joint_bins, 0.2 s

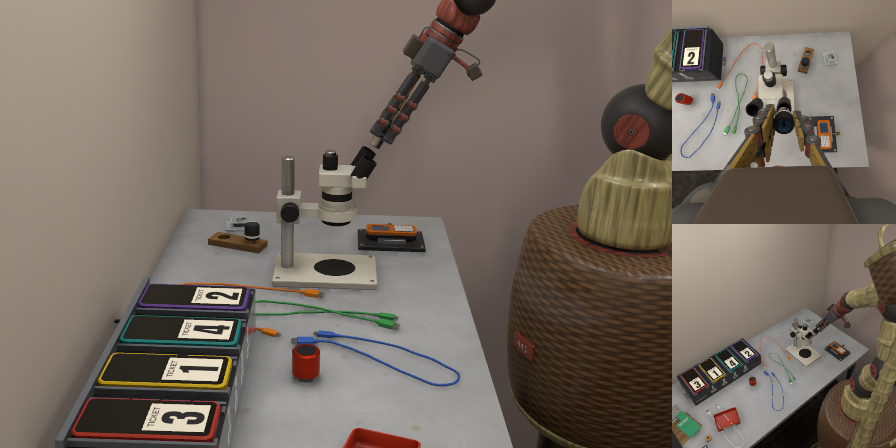R joints 53 -25 32 124 37 29 -64, 353 -293 283, 47 -15 -87, -31 -95 -1, 29. Torso joints 262. Camera 910 1081 651, -30 -89 -35, -95 31 3

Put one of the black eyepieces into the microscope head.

127 129 128 128 128 127 130 2 128
